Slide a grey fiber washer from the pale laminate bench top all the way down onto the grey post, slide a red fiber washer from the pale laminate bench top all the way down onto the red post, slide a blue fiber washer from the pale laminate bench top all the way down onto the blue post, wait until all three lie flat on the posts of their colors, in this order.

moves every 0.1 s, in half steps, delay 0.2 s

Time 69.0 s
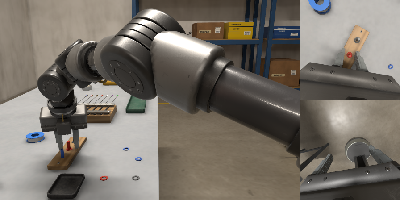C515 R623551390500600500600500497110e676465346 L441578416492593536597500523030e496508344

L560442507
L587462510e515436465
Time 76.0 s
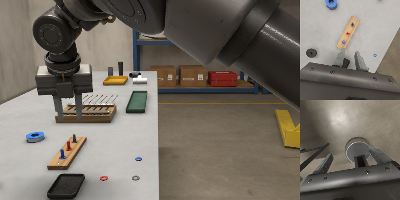C515 R623551390500600500600500497110e676466346 L450549396491593537597500523030e498485318

hold
hold
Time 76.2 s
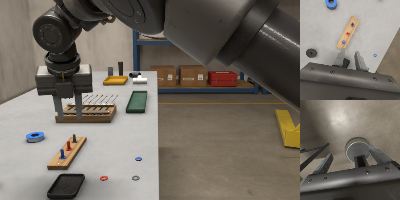C515 R623551390500600500600500497110e676466346 L450549396491593536597500523030e498485318

hold
L500500500
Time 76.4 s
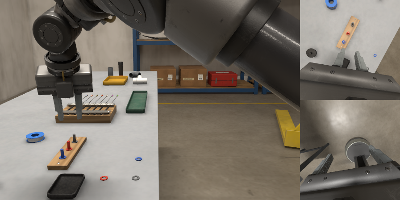C515 R623551390500600500600500497110e676465346 L450549395491593537597500523030e498485318

hold
hold
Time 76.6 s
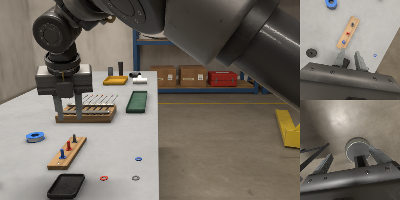C515 R623551390500600500600500497110e676465346 L450549396491593536597500523030e498485318

hold
hold
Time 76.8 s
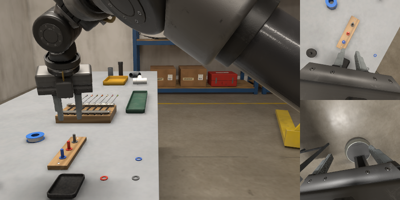C515 R623551390500600500600500497110e676465346 L450549396491593536597500523030e498485318

hold
hold
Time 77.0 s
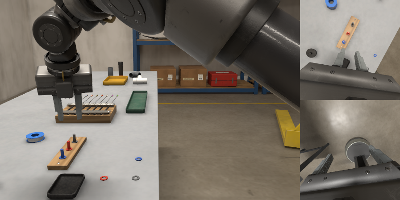C515 R623551390500600500600500497110e676465346 L450549396491593536597500523030e498485318

hold
hold
